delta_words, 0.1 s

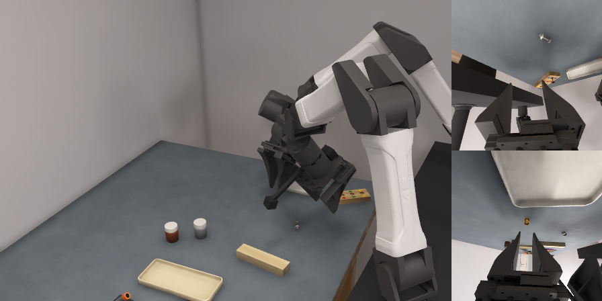R 97 659 1095, -45 75 -48, 73 0 -68, 24. L 195 631 959, 52 80 30, -49 -1 87, 59. Camera 703, -2 45 89, 100 5 0

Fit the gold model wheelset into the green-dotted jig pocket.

R left 1 down 4 tipaway 0 L right 0 tipaway 0 close 1
